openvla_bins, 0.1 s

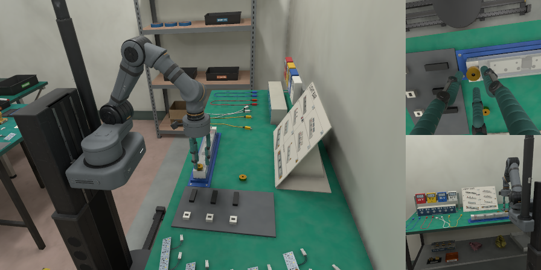R -12 107 1097, 7 87 49, -44 -42 80, 43. Base. Camera 734, -7 -87 -50

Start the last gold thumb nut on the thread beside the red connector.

140 126 127 127 113 119 85 128 128 128
